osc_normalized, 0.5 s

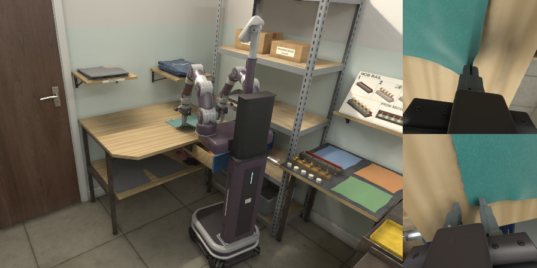R 510 -207 835, 9 3 -100, 98 17 10, 34. L 464 140 881, 6 0 -100, -99 -9 -6, 3. Base. Camera -1320 1018 1744, 78 -45 -43, -47 -88 6

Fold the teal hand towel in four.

[-0.005, 0.004, -0.118, -0.010, -0.022, 0.008, 0.47, 0.000, 0.000, 0.000, 0.000, 0.000, 0.000, 0.99, 0.000, 0.000, 0.000]
